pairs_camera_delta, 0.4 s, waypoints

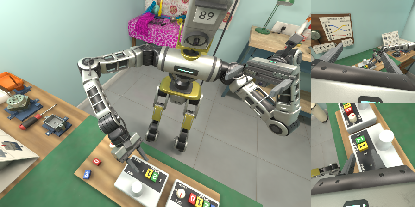R -59 241 562, 50 81 29, -60 57 -56, 45. L 256 -56 385, -83 43 -36, -55 -47 69, 110. Base. Camera 678, 8 -66 -75

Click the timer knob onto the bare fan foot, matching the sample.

R: position x=-35 y=-29 z=+21 rotation rx=-2.1 ry=+18.8 rz=+21.2 | L: position x=+0 y=+0 z=+0 | base forward=+0 left=+0 turn_left=+0.0
